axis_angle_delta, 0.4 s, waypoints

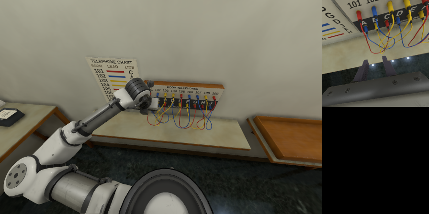R 625 112 272, 44 0 -90, 0 -100 0, 40. Base. Camera 250 8 687, 70 7 -71, 10 -99 0

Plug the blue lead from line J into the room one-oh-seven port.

position: -3.3 9.3 -1.1; rotation: -0.31 -0.76 -0.58 0.6
base: 0.0 0.0 0.0
